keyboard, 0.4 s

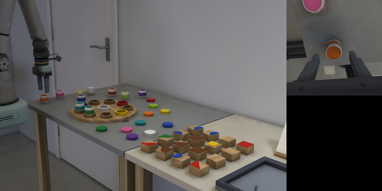R -490 448 1772, 0 100 0, 66 0 -75, 58. Camera 522, 0 26 97, 100 0 0

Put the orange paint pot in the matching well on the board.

> a1 f2
